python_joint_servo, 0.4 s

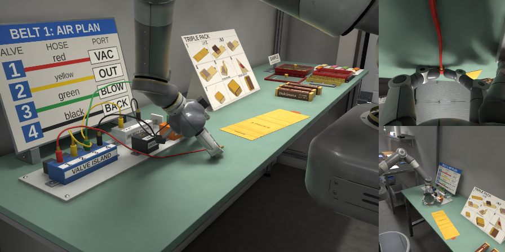R joints -27 61 -39 100 -20 53 30, 530 -191 11, -28 -61 -74, 81 -57 16, 7, tips 0 -16 158, 30 125 157, 0 13 161, -30 125 157. Torso joints 802. Camera 14 598 406, 58 -75 -34, -79 -61 1
arm.servo_j([-0.477, 1.060, -0.675, 1.751, -0.356, 0.925, 0.522])
arm.gripper.move(0.007)
arm.move_thumb(0.000, -0.016, 0.158)
arm.move_index(0.030, 0.125, 0.157)
arm.move_middle(0.000, 0.013, 0.161)
arm.move_ring(-0.030, 0.125, 0.157)
torso.move(0.802)

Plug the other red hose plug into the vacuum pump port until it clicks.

arm.gripper.move(0.000)
arm.move_thumb(0.000, 0.000, 0.146)
arm.move_index(0.030, 0.118, 0.163)
arm.move_middle(0.000, -0.015, 0.139)
arm.move_ring(-0.030, 0.118, 0.163)
